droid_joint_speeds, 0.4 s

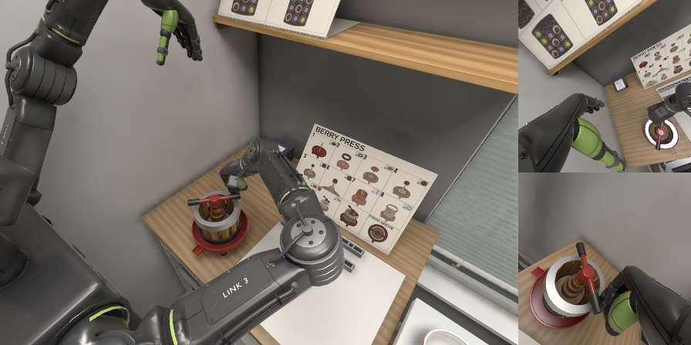R joints 105 29 -106 86 129 -54 -46, 493 -28 1054, 0 0 -100, -1 100 0, 0, tips 21 44 80, 17 49 125, 6 43 75, -10 40 66, -22 39 59. L joints 137 3 -86 30 96 -113 33, 500 94 1439, -22 -3 -97, -97 -9 23, 96, tips 15 12 123, 21 -106 124, 4 -106 125, -13 -107 122, -28 -104 102. Torso joints 459. Base. Camera 107 -417 1651, 58 43 -69, 58 -81 -2

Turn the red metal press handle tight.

[0.05, 0.25, -0.03, 0.34, -0.08, 0.06, 0.09, 1.00, 0.000, 0.000, 0.000, 0.000, 0.000, 0.000, 0.000, 0.000, 0.000, 0.000, 0.000, 0.000, 0.000, 0.000, 0.000, 0.00, 0.00, 0.00, 0.01, 0.00, 0.00, 0.01, 0.00, 0.000, 0.000, 0.000, 0.000, 0.000, 0.000, 0.000, 0.000, 0.000, 0.000, 0.000, 0.000, 0.000, 0.000, 0.000, 0.000, 0.000, 0.000, 0.000]
